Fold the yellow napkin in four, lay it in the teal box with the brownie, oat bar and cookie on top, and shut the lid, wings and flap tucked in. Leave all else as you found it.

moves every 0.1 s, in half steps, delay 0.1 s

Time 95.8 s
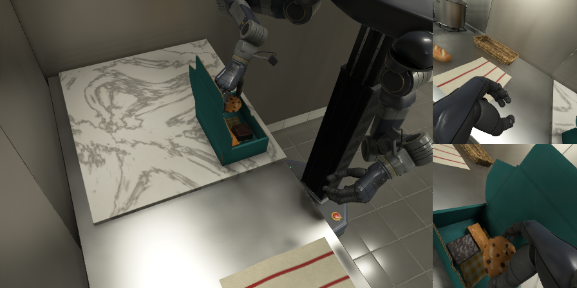C551 R513716467494600493437491423080t515495624i524591626m506590625r490541558l478541553e513678567 L577704376424556534536491593023t515472624i524434625m506434625r490459566l478461560e637734432

hold
hold
hold
R497520506503500497500
R490540510504500496500
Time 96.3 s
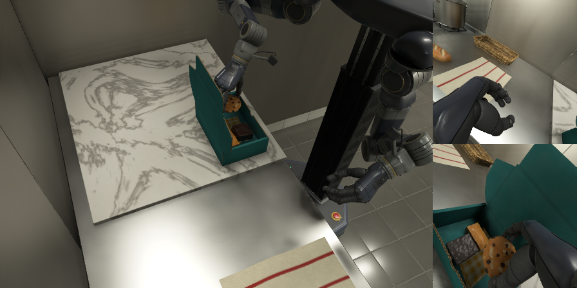C551 R512717467495600493437491423080t515495624i524591626m506590625r490541558l478541553e513678567 L577704376424556534536491593023t515472624i524434625m506434625r490459566l478461560e637734432

R485552513504500496500
R483558512506498497500e513512510
R486554509506498497500
R490544507503500497500
R496536504
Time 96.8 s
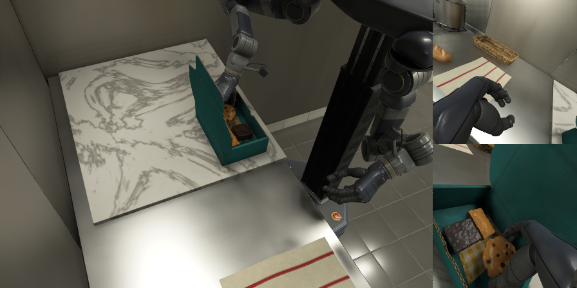C551 R508732470499600498437498422080t515495624i524591626m506590625r490541558l478541553e517682570 L577704376424556534536491593023t515472624i524434625m506434625r490459566l478461560e637734432

R499532501
R499530499
R499526499
R500516500
hold
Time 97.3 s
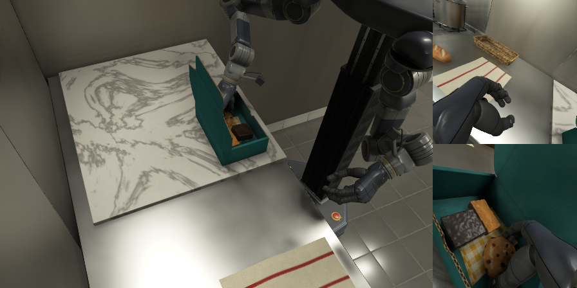C551 R507740470499600498437498422080t515495624i524591626m506590625r490541558l478541553e519687570 L577704376424556534536491593023t515472624i524434625m506434625r490459566l478461560e637734432

hold
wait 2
R501498501t500506501i500496500m500498500r500501499
Rt500502500i500499500m500499500r500501500
Rt500499500i500501500m500501500r500499500
Rt500498500i500502500m500502500r500499500
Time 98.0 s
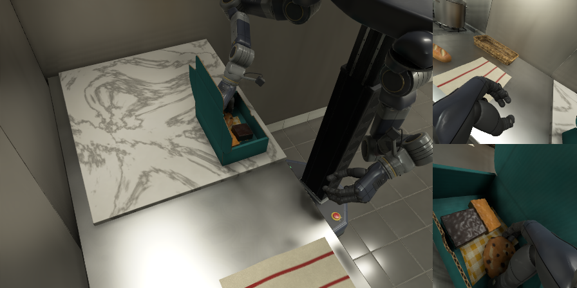C551 R507740470499600498437498422081t514494624i524591626m506590625r490542558l478541553e520688570 L577704376424556534536491593023t515472624i524434625m506434625r490459566l478461560e637734432

Rt500497500i500503500m500504500
Rt500496500i500507500m500508500r500500501l500500501
Rt500499500i500507500m500508500r500499504l500499504
Rt501502501
R501496501l500500503
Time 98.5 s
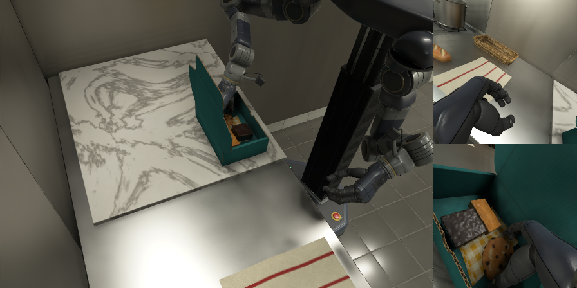C551 R507740470499600498437498422094t514491624i524599626m506599625r490540560l478540555e520688570 L577704376424556534536491593023t515472624i524434625m506434625r490459566l478461560e637734432

R504480501r500500502l500500502
R504464501t500501500r500500502
R507454501r500500502l500500502e484472499
R508446500499500501500r500500502l501500501e484470499
R511436497496500504500r500500502l501500501e487472499
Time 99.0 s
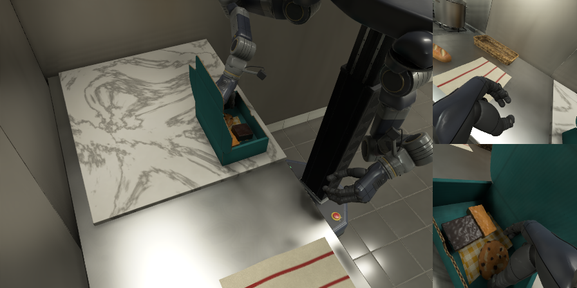C551 R508732470499600498437498422092t515493624i524600626m506600625r490540564l478540558e518684571 L577704376424556534536491593023t515472624i524434625m506434625r490459566l478461560e637734432

R517428494494500506500
R517436494494500506500r500500501l500499501
R511454497494500503500
R507476498
hold
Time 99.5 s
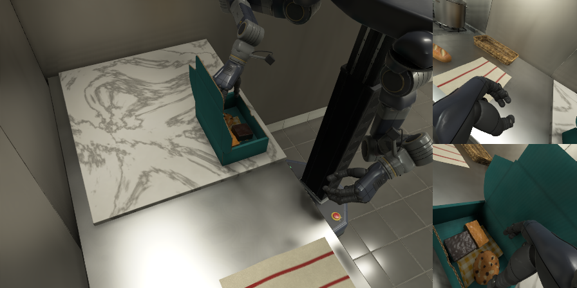C551 R511717469495600493437491423092t515493624i524600626m506600625r490540566l479539560e515678570 L578704376424556534536491593023t515472624i524434625m506434625r490459566l478461560e637734432

hold
hold
B497500499
B488500495
B475500490
B462500485
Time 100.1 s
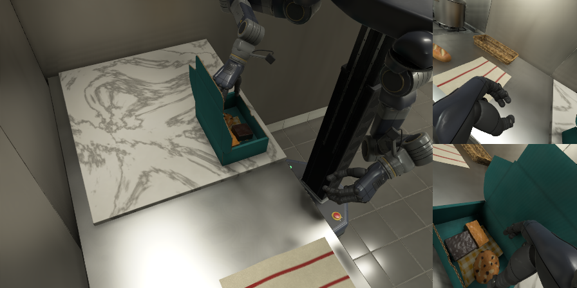C551 R512717470495600493437492423092t515493624i524600626m506600625r490540566l478539560e517678571 L578704377425556535536491593023t515472624i524434625m506434625r490459566l478461560e639734433

B452499481
B444499478
R501498501 B439500476
B438500475
B440500476
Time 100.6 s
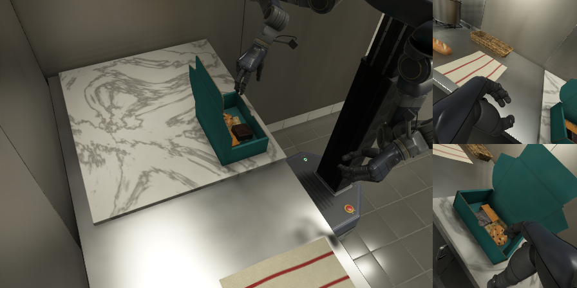C551 R534716493494600493431491428092t515493624i524600626m506600625r490540566l478539560e546678594 L593704396427556540543492590023t515472624i524434625m506434625r490459566l478461560e657734446

B445500477
B452500480
B461500484
B473500489
B486500494
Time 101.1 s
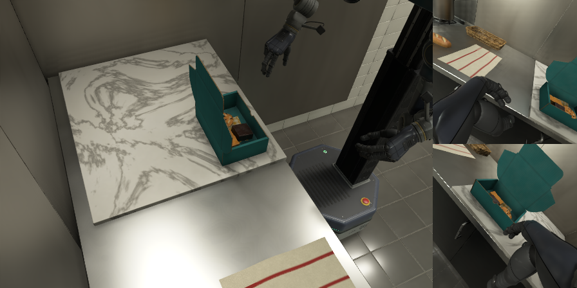C551 R559716515494600494426491434092t515493624i524600626m506600625r490540566l478539560e579678614 L610704413431556546550492586023t515472624i524434625m506434625r490459566l478461560e677734458

hold
hold
hold
hold
hold
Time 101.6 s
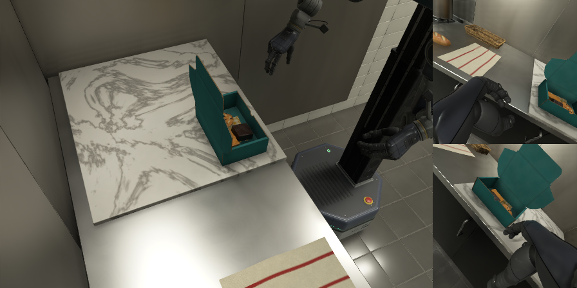C551 R561717517494600494425492435092t515493624i524600626m506600625r490540566l478539560e583678616 L611704415431556547551491586023t515472624i524434625m506434625r490459566l478461560e680734459

hold
hold
hold
hold
hold
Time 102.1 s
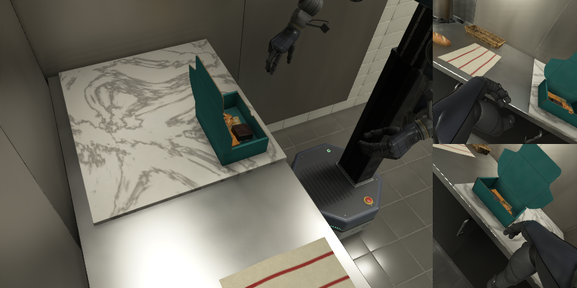C551 R562717517494600494425491435092t515493624i524600626m506600625r490540566l478539560e583678616 L612704415431556547551491586023t515472624i524434625m506434625r490459566l478461560e680734459

Re504518496
Re513552490
Re520574483
Re522578477
Re525576471
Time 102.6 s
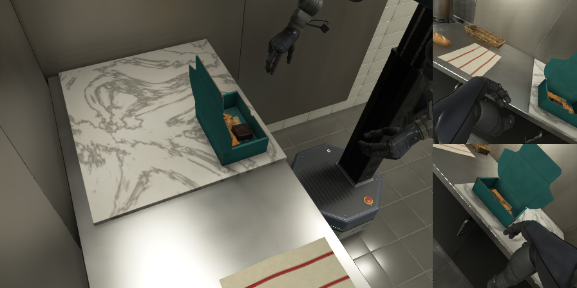C551 R562717517494600494425491435092t515493624i524600626m506600625r490540566l478539560e587692613 L612704415431556547551491586023t515472624i524434625m506434625r490459566l478461560e680734459

Re525574466
Re525570463
Re526564459
Re529560456
Re529556453
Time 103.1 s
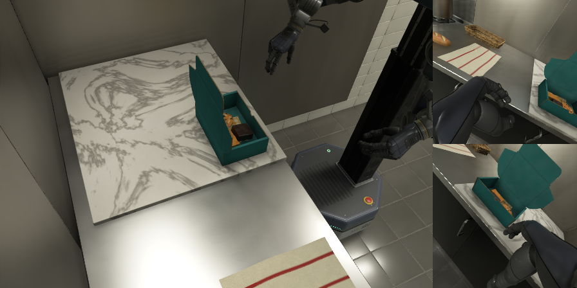C551 R562717517494600494425491435092t515493624i524600626m506600625r490540566l478539560e593707605 L612704415431556547551491586023t515472624i524434625m506434625r490459566l478461560e680734459

Re528550452
Re519532466
hold
hold
R489486489499502501500t500503500i500498500m500497500
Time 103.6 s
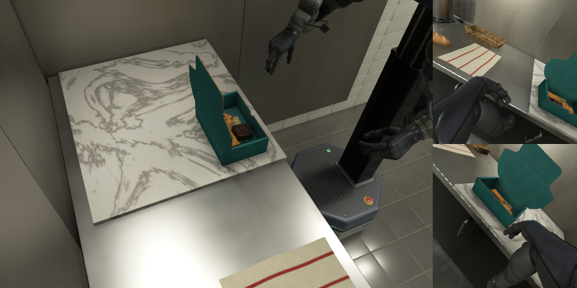C551 R562717517494600494425492435092t515493624i524600626m506600625r490540566l478539560e599718596 L612704415431556547551491586023t515472624i524434625m506434625r490459566l478461560e680734460

R474470475496504501500t500511500i500490500m500489500
R459454462493504502500t500512500i500489500m500488500
R450444454493506502500t500511500i500490500m500488500
R447438448492508503500t500511500i500490500m500488500
R446438447492508503500t500512500i500489500m500488500
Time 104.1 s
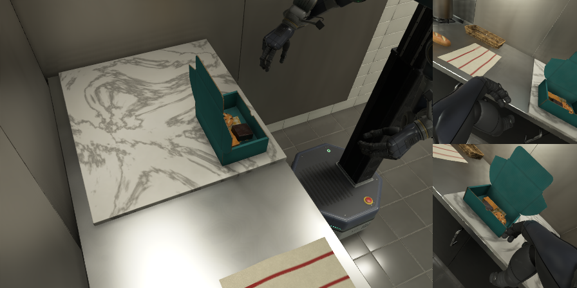C551 R553707509493599490422489438068t515505624i524589626m506588625r490540566l478539560e584710590 L611704415431556547551491586023t515472624i524434625m506434625r490459566l478461560e680734460

R444438448492508503500t500511500i500489500m500488500e437444458
R444436448492508503500t500510500i500488500m500488500e446442458
R444436448490506504500t500509500i500489500m500495500e456446454
R444438448490506504500t500508500i500493500m500495500e463450452
R444438448492508503500t500503500e465448452
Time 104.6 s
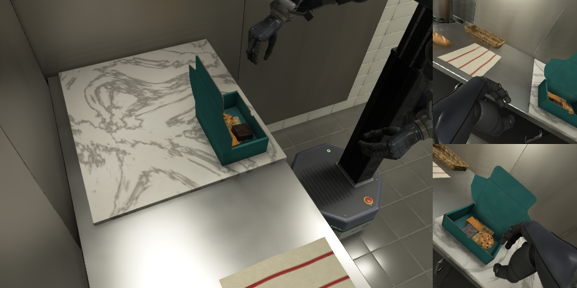C551 R537690494490598483419482445034t515521625i524571626m506570625r490540566l478539560e568695577 L612704415431556546551492586023t515472624i524434625m506434625r490459566l478461560e680734460

R444436448492508503500i500498500m500499500
R444438448490508504500t500505499i499497499m500497499r500500499l500500499
R444438448492508506500t500502500i500500499m500499500r500500501l501500500
R444438448493508504500i500501500
R444440448492508503500
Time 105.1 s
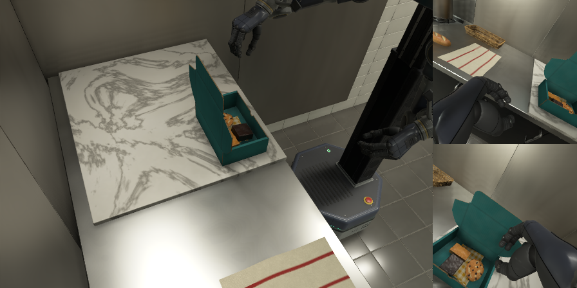C551 R520673479486596477415476452024t515527624i523566625m506567625r490540565l479539559e560680563 L612704415431556547551491586023t515472624i524434625m506434625r490459566l478461560e680734460

R440452444493508502500e494446446
R436468440496508501500e498442442
R433484437497508500500
R436498440500508500500
R449504453501506499500
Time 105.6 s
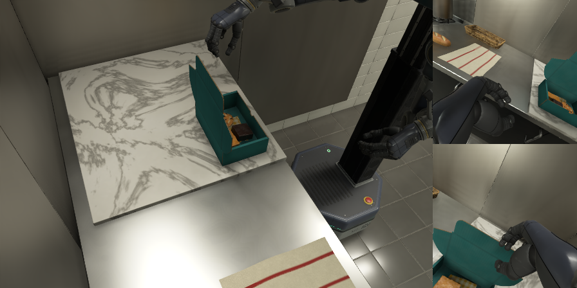C551 R503662462485595473412475459026t515527625i524568626m506567625r491540566l479539560e559665547 L612704415431556547551491586023t515472624i524434625m506434625r490459566l478461560e680734460

R464502468
R483500486
R494500500
hold
R501502504500502500500
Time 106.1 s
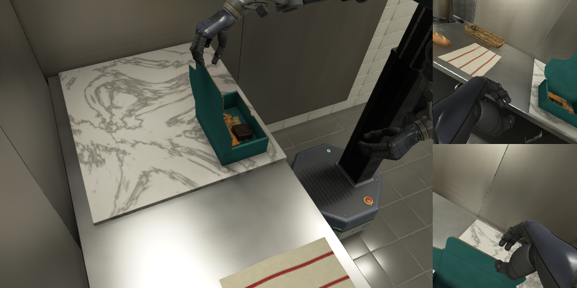C551 R494662454485596475411476461026t515527625i524568626m506567625r491540566l479539560e562658536 L612704415431556547551491586023t515472624i524434625m506434625r490459566l478461560e680734460

hold
hold
hold
hold
R502498507
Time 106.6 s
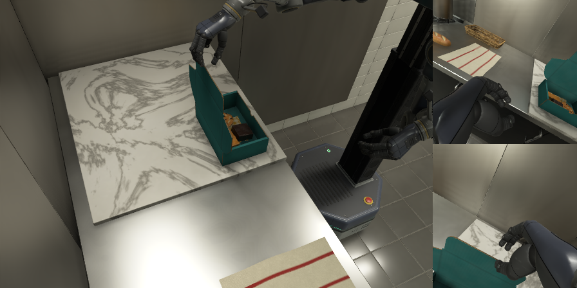C551 R494663454485596475411476462026t515527625i524568626m506567625r491540566l479539560e562658536 L612704415431556547551491586023t515472624i524434625m506434625r490459566l478461560e680734460

hold
R503498506
hold
hold
R501514501
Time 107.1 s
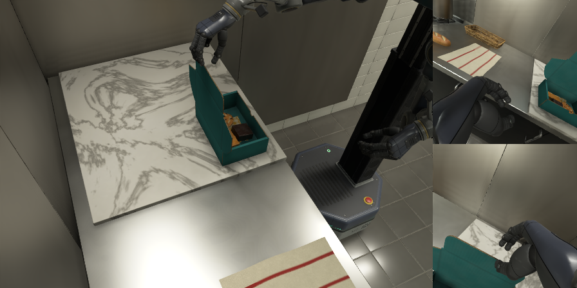C551 R494662455485596475411476462026t515527625i524568626m506567625r491540566l479539560e562658537 L612704415431556547551491586023t515472624i524434625m506434625r490459566l478461560e680734460

R501530501
R500538503
R500538503
R500534503
R501528501
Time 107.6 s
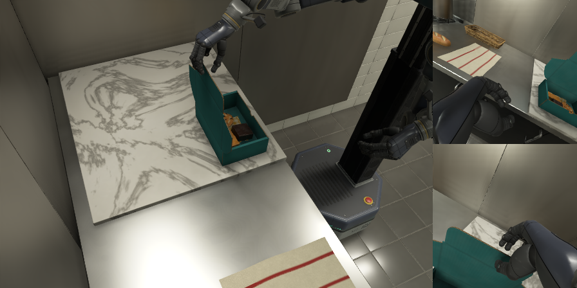C551 R494671454485596475411476462026t515527625i524568626m506567625r491540566l479539560e561664538 L612704415431556547551491586023t515472624i524434625m506434625r490459566l478461560e680734460

R503516503
hold
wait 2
Rt500506500i500494500m500495500
hold
Ri500494500m500495500
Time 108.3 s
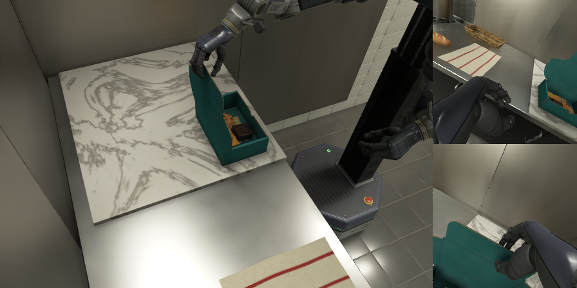C551 R494674454485596475411476462024t515528625i524566626m506566625r491540566l479539560e561667539 L612704415431556547551491586023t515472624i524434625m506434625r490459566l478461560e680734460

Rt500505500i500494500m500495500
Rt500505500i500494500m500495500
Rt500505500i500494500m500495500
Rt500505500i500493500m500495500
Rt500505500i500494500m500495500
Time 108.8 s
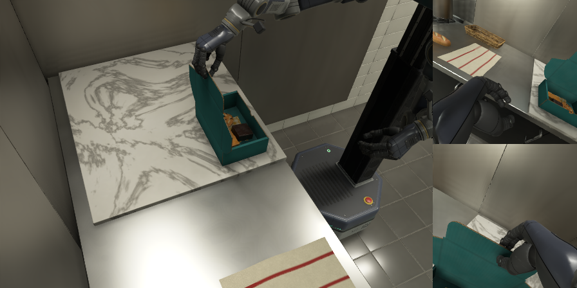C551 R494674454485596475411476462005t515537625i524556626m506557625r491540566l479539560e561667539 L612704415431556547551491586023t515472624i524434625m506434625r490459566l478461560e680734460

Rt500505500m500495500
Rt500504498i499495498m500499499r500500499
R501500501t501511496i498492497m500497498r500500498l500500498
Rt502517493i497490496m499495496r500500497l500500497
Rt502518493i497490496m499494497r500500497
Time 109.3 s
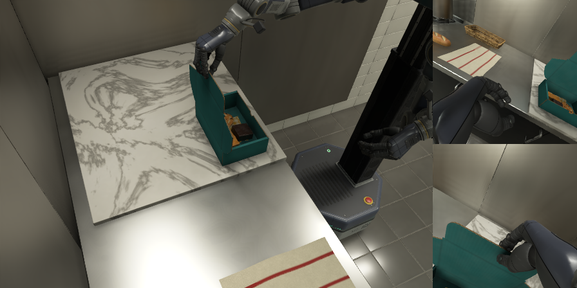C551 R494674454485596475411476462000t515538625i525553626m506553625r491540566l479539559e562667539 L612704415431556547551491586023t515472624i524434625m506434625r490459566l478461560e680734460

Rt502518493i497489496m499493497r500500497l501500497
Rr500500497
Rr500500497l501501498
Rm500494497r499500497l500500498
R504500504499500504500
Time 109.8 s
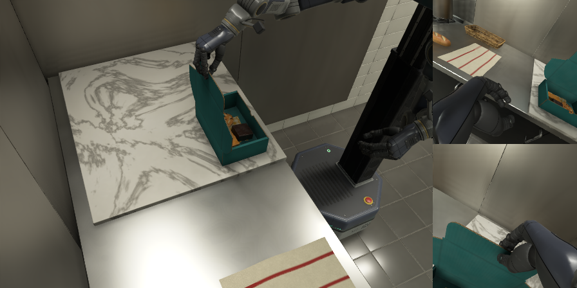C551 R494674454485596475411476462000t515539624i525553626m506553625r491540561l480539555e562667539 L612704415431556547551491586023t515472624i524434625m506434625r490459566l478461560e680734460

R507500504496500513500r500501497l500500498
R510500507492500520500
R514502508488500527500e496546544
R519504510485500533500i496489495r499501499l500501499
R520506511486500534500
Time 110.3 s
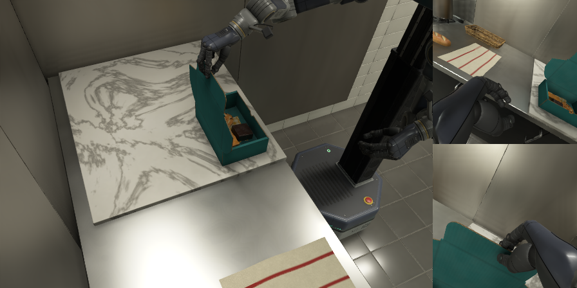C551 R496675455469589468416458465000t516539624i525553626m506552625r491541557l479540552e561674545 L612704415431556547551491586023t515472624i524434625m506434625r490459566l478461560e680734460

R519508510486500534500
R519510510486500534500i497488495r500501499l500501499
R520512511485500533500
R519516510485500533500
R519520510486500534500e534566522
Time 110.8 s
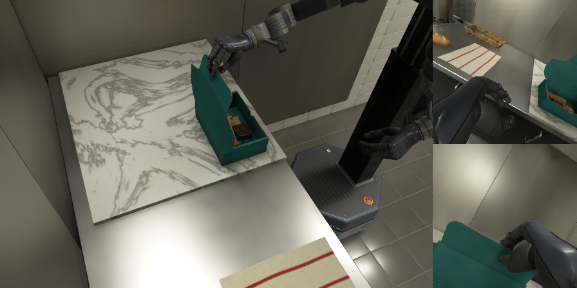C551 R501676457441568456436428474000t516540624i524555626m506553625r490542556l478541551e566694556 L612704415431556547551491586023t515472624i524434625m506434625r490459566l478461560e680734459

R519526510486500534500e541568518
R514530508485500536500e551572511
R511534508485500536500
R510538507488502533500t501516494i497486495r500501499l500501500e555564501
R507542507489502531500e541544504
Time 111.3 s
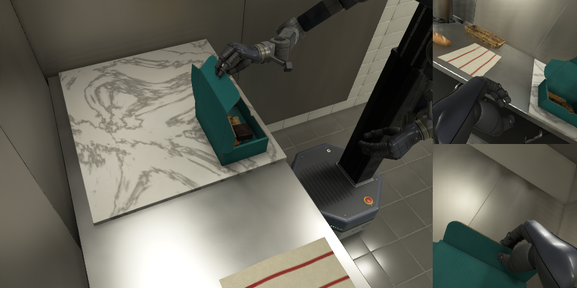C551 R505679459425542449461409484000t516541624i524555626m506554625r490542556l478541551e576709559 L612704415431556547551492586023t515472624i524434625m506434625r490459566l478461560e680733460

R503546506488502533500e526526508
R501550504486500531500t501513495i497485494m499491496
R497552503486500531500
R493552499488500533500
R491548497489500528500t501516494i496488495
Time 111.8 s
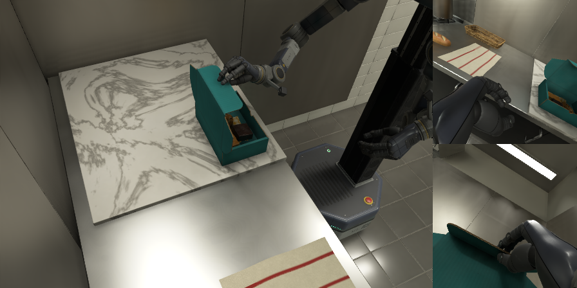C551 R506688460416510446490401497000t516540624i526553626m506554625r490543556l478542551e582715561 L612704415431556547551491586023t515472624i524434625m506434625r490459566l478461560e680734459

R490540499493500521500
R491530497496500513500
hold
hold
R496514499503500497500
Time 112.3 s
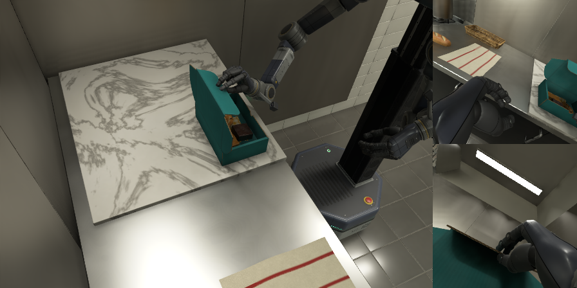C551 R505693459416493446506400504000t515539625i526553626m506555625r490543556l478542551e578711555 L612704415431556547551492586023t515472624i524434625m506434625r490459566l478461560e680734459

hold
hold
R500500500500500500500
hold
hold
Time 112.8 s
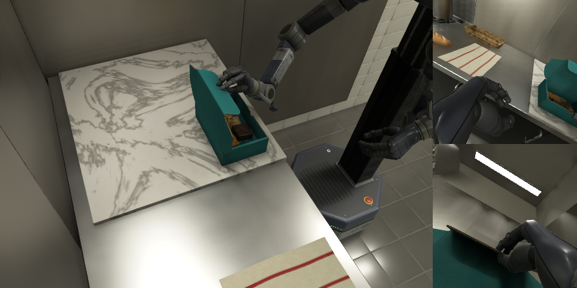C551 R505692459417491446508400505000t515540624i525553626m506554625r490543556l478542551e578711555 L612704415431556547551491586023t515472624i524434625m506434625r490459566l478461560e680734459

hold
R501498501500500500500
hold
hold
hold
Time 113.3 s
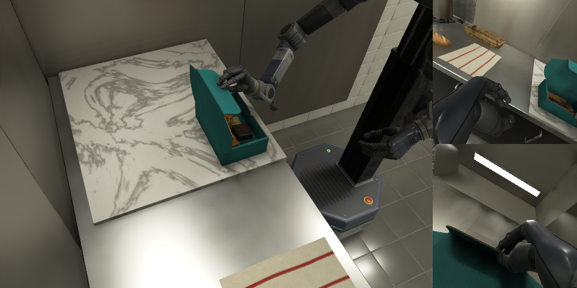C551 R506692459417490445508400506000t515539625i525552626m506554625r490543556l478542551e578711555 L612704415431556547551491586023t515472624i524434625m506434625r490459566l478461560e680734459

R501498501500500500500t503518493m500493497
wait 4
Rt501510497i497493498m499496499
Rt500501500i500499500m500499500
Rt500499500i500501500m500501500
Rt500497499i500502499m500502499
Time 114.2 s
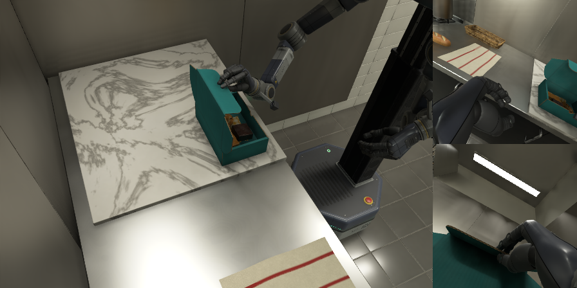C551 R506691460417490445508401506000t515539625i525553626m507554626r490543556l478542551e578711555 L612704415431556547551491586023t515472624i524434625m506434625r490459566l478461560e680734459

Rt500496499i500504499m500504499
Rt500494500i501511501m500506500r500499502l500499501
Ri500507499m500506500r500499504l501498503
Ri499504499m499504500r500498507l501498506
Ri498500498l500499503
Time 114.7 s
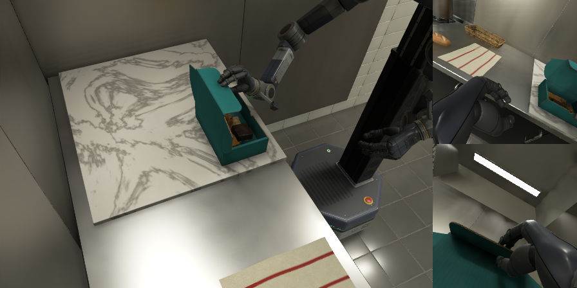C551 R506691459417490445508400506015t515533624i526563627m507563626r490542557l478541552e578711555 L612704415431556547551491586023t515472624i524434625m506434625r490459566l478461560e680734459

Ri497498499l500500502
R500506503506502491500m499498499r500500502l500500502 L497498503
R501516504514504480500i498497500r500500502 L486498503503500500500
R513520510515502476500i499496499m500496499r500500502 L475496503507500498500
R530512515512500476500i500495499r500500502l500500502 L465496502510500498500
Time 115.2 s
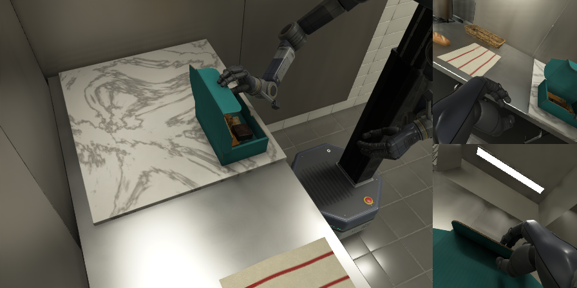C551 R506694459416502446499400499018t515532625i523565626m506566626r490540564l478540557e581714560 L609704415431555548551490585023t515472624i524434625m506434625r490459566l478461560e681733457

R544502524510500473500i500494499m500495499 L456496502511498500500
R558494535505500466500m500495499 L446494503514498500500
R550492540497498460500m500494499l501499501 L442492505514500500500
R517492537484498456500 L443492504514498500500
R488496533477498455500i501500501 L442494502516498498500
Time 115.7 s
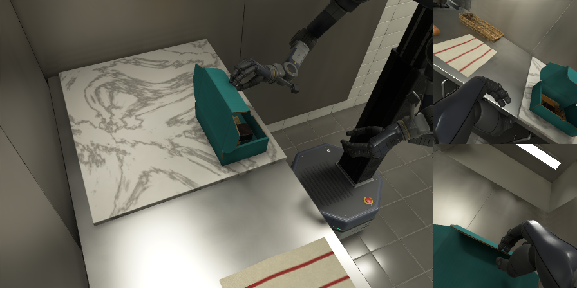C551 R518695466420526446472404495014t515532625i523559625m506563626r490540566l478540559e595724566 L597702415432550553551480584023t515472624i524434625m506434625r490459566l478461560e681731447

R478500531475498454500i501502501m500496499 L439494502516498498500
R476500533474498452500m500497499 L441494504516498498500
R481498531473498454500m500501500 L442494505514500500500e484480454
R482498530473498454500m500503501 L443492504514500500500
R482498530474496452500e468482516 L443492504517498500500
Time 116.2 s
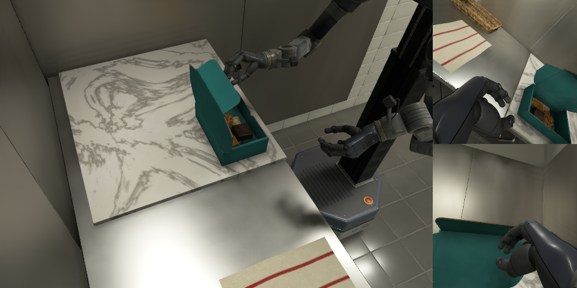C551 R513695474437544436434426514013t515532625i524561626m506559625r490540566l479539560e597725566 L580701416432543560550467580023t515472624i524434625m506434625r490459566l478461560e677727433

R482500530474496452500e465478519 L443494504517498500500
R481502529475498451500 L442494505514498500500
R479500530474498452500 L442492505514498500500
R482500530474496452500 L443494504516498498500
R482502530475496454500 L443494504516498498500
